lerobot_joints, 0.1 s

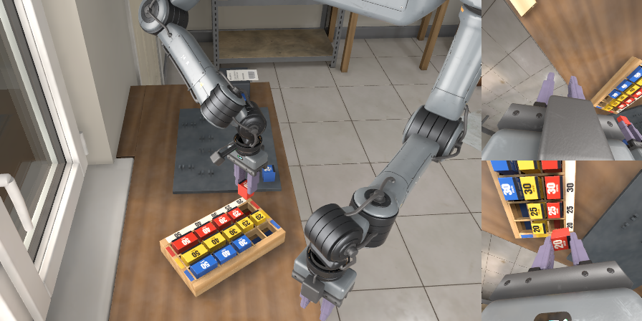R joints 34 36 -89 104 -63 -51 -29, 230 -132 125, 0 -1 -100, -10 -99 1, 33. L joints 5 -2 1 92 -21 -97 20, 460 214 204, 0 0 -100, 0 -100 0, 30. Torso joints 622. Base. Camera 895 374 946, -59 -46 -66, -63 78 1
{"right_j1.pos": 33.7, "right_j2.pos": 35.5, "right_j3.pos": -89.2, "right_j4.pos": 104.3, "right_j5.pos": -62.9, "right_j6.pos": -50.9, "right_j7.pos": -28.7, "right_grip.pos": 35, "left_j1.pos": 5.3, "left_j2.pos": -2.3, "left_j3.pos": 1.4, "left_j4.pos": 91.6, "left_j5.pos": -21.1, "left_j6.pos": -97.2, "left_j7.pos": 19.9, "left_grip.pos": 32, "t1.pos": 622.4, "forward.pos": 0.0, "left.pos": 0.0, "turn_left.pos": 0.0}

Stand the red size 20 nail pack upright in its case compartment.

{"right_j1.pos": 32.0, "right_j2.pos": 33.7, "right_j3.pos": -88.0, "right_j4.pos": 100.4, "right_j5.pos": -60.5, "right_j6.pos": -51.0, "right_j7.pos": -25.0, "right_grip.pos": 32, "left_j1.pos": 5.2, "left_j2.pos": -2.3, "left_j3.pos": 1.4, "left_j4.pos": 91.6, "left_j5.pos": -21.1, "left_j6.pos": -97.2, "left_j7.pos": 19.9, "left_grip.pos": 32, "t1.pos": 622.4, "forward.pos": 0.0, "left.pos": -0.2, "turn_left.pos": 0.0}
